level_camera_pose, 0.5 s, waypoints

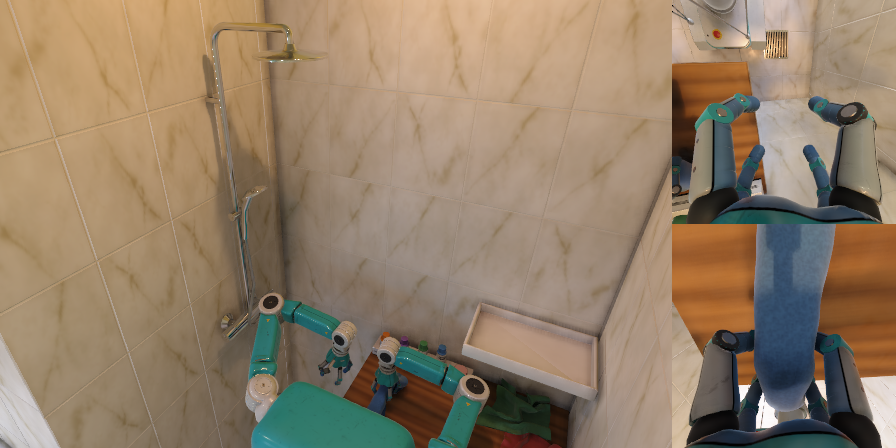R 176 1296 1046, -1 100 1, 19 1 -98, 39, tips 0 -31 123, 23 0 123, 0 22 124, -24 0 123. L -13 1237 1089, -18 98 10, -95 -14 -28, 72, tips 0 43 123, 43 0 123, 0 -43 123, -42 0 123. Base. Camera 1357, 0 49 87, 100 0 0
R544824511499600501519501402039t500500500i500500500m500500500r500500500 L497809522482598510405486472072t500500500i500500500m500500500r500500500 B500500500

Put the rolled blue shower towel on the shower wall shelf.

R548812508501600503511503401039m500499500r502500499 Li501500500
